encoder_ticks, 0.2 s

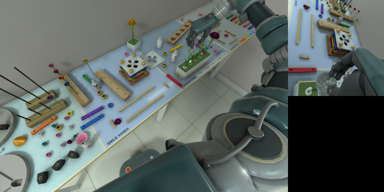R joints 70 78 -62 64 121 -92 -86, 472 -491 222, 1 2 -100, 29 96 2, 16, tips 14 28 124, 24 58 126, 6 60 126, -10 41 62, -21 40 56. Torso joints 713. Base. Head -26 60. Camera 112 -35 618, 45 -21 -87, -43 -90 0
2843,2930,1338,2779,3420,998,1075,16,14,28,124,24,58,126,6,60,126,-10,41,62,-21,40,56,713,0,0,2048,1755,2733

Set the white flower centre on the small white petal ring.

2856,2927,1342,2777,3409,983,1085,21,14,25,124,23,62,126,6,64,126,-10,41,62,-21,39,56,713,0,0,2048,1754,2733
